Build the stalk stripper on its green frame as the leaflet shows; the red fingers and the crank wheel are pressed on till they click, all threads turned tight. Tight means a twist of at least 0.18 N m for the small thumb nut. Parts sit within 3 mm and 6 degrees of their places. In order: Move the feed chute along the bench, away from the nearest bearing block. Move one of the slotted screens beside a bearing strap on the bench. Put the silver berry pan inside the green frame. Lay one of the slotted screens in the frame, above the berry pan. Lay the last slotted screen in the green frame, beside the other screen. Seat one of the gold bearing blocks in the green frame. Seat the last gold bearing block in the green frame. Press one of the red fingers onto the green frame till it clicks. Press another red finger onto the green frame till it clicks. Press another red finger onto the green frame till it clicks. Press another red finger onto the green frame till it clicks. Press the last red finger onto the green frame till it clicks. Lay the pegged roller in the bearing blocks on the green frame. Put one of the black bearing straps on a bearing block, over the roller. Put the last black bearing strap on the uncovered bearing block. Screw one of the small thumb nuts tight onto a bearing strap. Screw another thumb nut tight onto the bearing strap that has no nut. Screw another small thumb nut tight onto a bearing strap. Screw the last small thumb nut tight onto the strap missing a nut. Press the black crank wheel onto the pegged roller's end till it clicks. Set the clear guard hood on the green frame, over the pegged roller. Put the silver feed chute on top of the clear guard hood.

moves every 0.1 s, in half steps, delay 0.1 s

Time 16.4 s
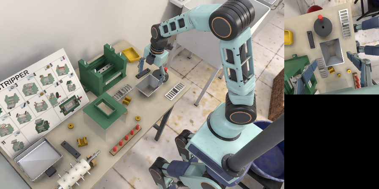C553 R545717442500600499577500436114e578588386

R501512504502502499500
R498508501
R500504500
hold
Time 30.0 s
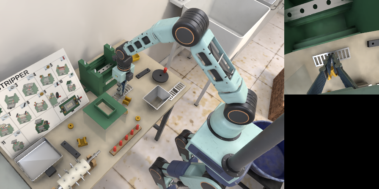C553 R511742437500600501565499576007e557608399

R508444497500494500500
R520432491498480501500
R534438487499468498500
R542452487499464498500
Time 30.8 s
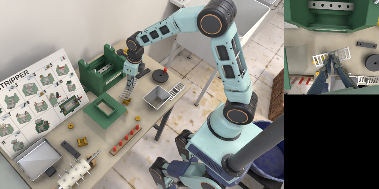C553 R522724433499600501534500594007e573593396

R529474500500462500500
R527472504500462500500
R526472509500462500500
R521474513500462500500
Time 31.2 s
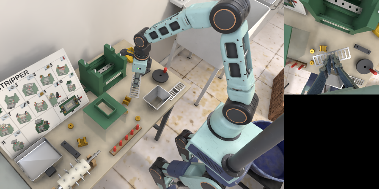C553 R529718433499600500502500600007e583588396

R520474515500462500500e519490497
R518474519499462498500
R513472523502462499500
R509474528502462499500
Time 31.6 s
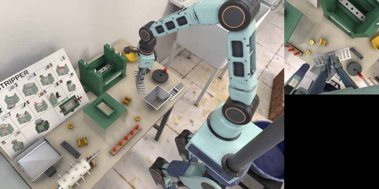C553 R533713436500600500477500597007e586586395

R507474529500462500500
R506472534500462500500
R502474539500462500500
R499478542500462500500
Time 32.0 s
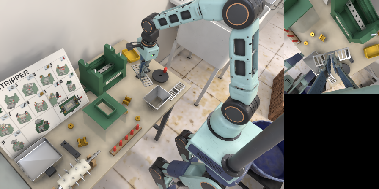C553 R535706444500600500446500584007e589586398

R497492543500464500500
R496530537501470502500
R497572528501476502500
R500598517500486500500
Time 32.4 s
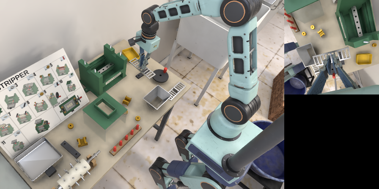C553 R534709452500600500427500568007e587590406

R499604506
R500594500
R501578497
R502552499
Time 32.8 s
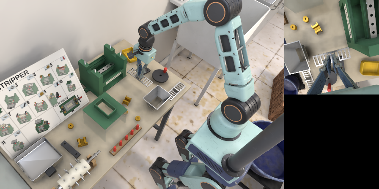C553 R534730454501600499424501565007e579599414

R502534499
R500520500
R500510500
R500506500
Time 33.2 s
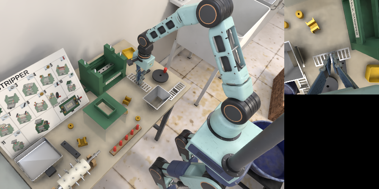C553 R534737454500600500424500565007e577601416

hold
hold
hold
hold
R500502500
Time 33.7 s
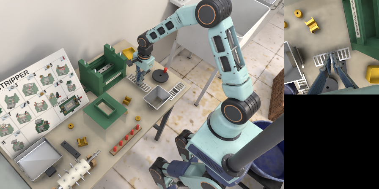C553 R534738454500600500424500565007e577602417

R500508500
R500510500
R500510500503500501500
R500510500
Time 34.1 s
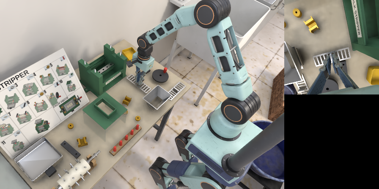C553 R534740454500600501424500565007e576602417

R502510499
R500510500
R500512500
R500512500
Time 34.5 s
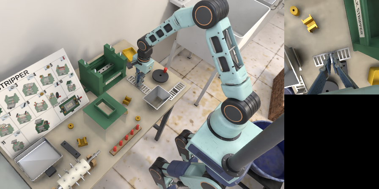C553 R534742454500600501424500565007e575603417

R500500500
hold
hold
hold
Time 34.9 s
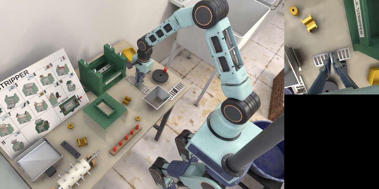C553 R534742454500600501424499565007e575603418

hold
hold
R500500500500500500510
hold
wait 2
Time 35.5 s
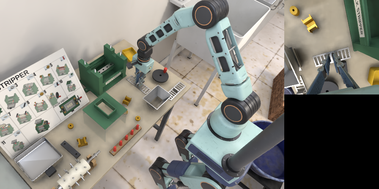C553 R534742454500600501424500565017e575604418

R499494498
R499470498
R496442493500502500535
R488420479500508500500
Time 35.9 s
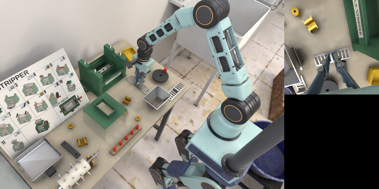C553 R534739453500600501424499565017e576602417

R475412463501512502500
R464418447501518502500
R455430434501524502500
R450440425501526504500
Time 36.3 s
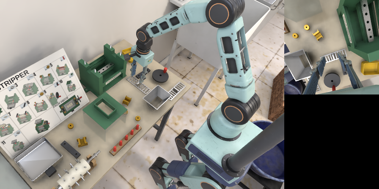C553 R529722446499600502430498572052e581592405

R448446422501526504500
R448446422501528504500
R445448421501528504500
R446448420501526504500
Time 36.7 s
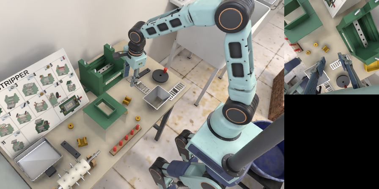C553 R516707427495600505449494586052e583586390

R446450423501526504500
R445450421501528504500
R445456419501528504500
R443466415500530507500
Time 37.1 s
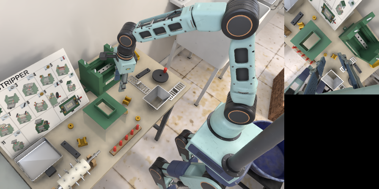C553 R504696410493599507469491594052e582585382

R440480415500530507500
R439492413499530506500
R439502409500532507500
R439510409498532508500
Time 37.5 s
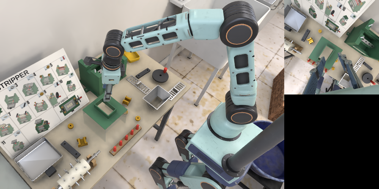C553 R492692394490599509488490599052e578586377

R440514410498530508500
R439522413498530508500
R440528415499530510500
R440532415499530510500
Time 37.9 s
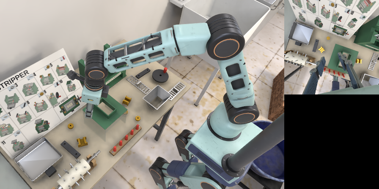C553 R479695374487598512513490599052e568592368

R442532414498530508500
R442532414498530508500
R442534414498528511500
R440534415498528511500
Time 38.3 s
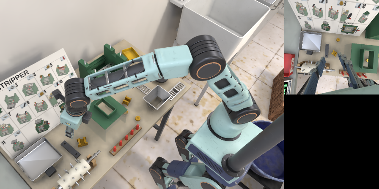C553 R466702355485598515536492593052e557602357

R440536415498530511500
R443542418497528509500
R449548424497526509500
R458556441498520508500
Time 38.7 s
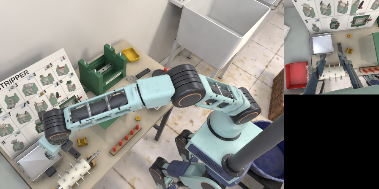C553 R453710336481597517556496583052e547618345

R472560458497512507500
R485550481499506506500
R494534494
R497520499
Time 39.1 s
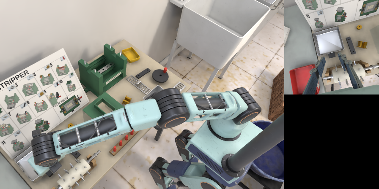C553 R446722327479596519565499576052e542633339

R498512501
R500508500
R500506500
hold
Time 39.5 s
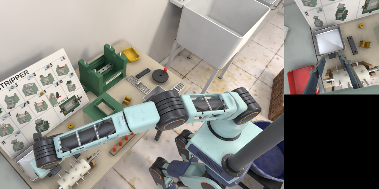C553 R446725326479596519565500576052e541634338

hold
hold
R502520499
R503542498
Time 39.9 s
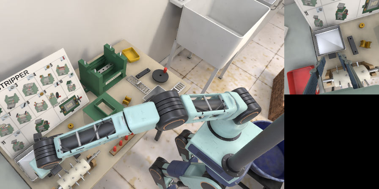C553 R446726326478596518565500576052e541634338

R503556498499502498500
R502552499
R500542500500500500500
R500528500
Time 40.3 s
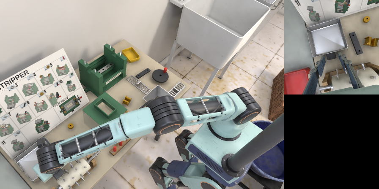C553 R446737326479596518565500576052e540639337

R500516500
R500510500
R500506500
R500504500
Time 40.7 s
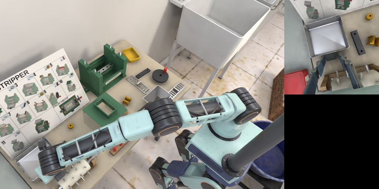C553 R446741326479596518565500576052e539642337

R500502500500500500460
R500502500500500500460
R500500500500500500460
R500500500500500500460
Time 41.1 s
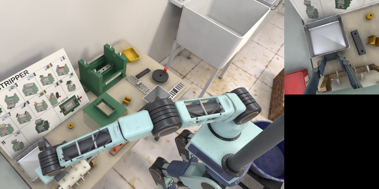C553 R446741326479596518565500576040e539642337

R500500500500500500464
hold
hold
hold
R501472502
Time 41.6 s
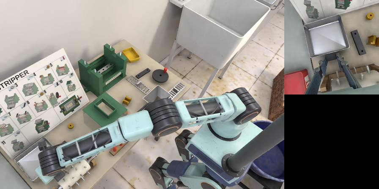C553 R446741326479596518565500576035e539642337

R504444507
R517418522500500500500
R533414538
R547420555499500498500
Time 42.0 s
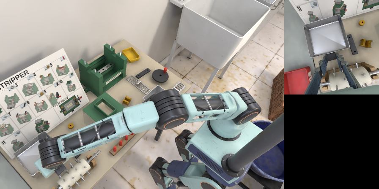C553 R449729329479596518565500576035e542633339

R558434565
R561442570499500496500
R562444571
R563446573499502496500
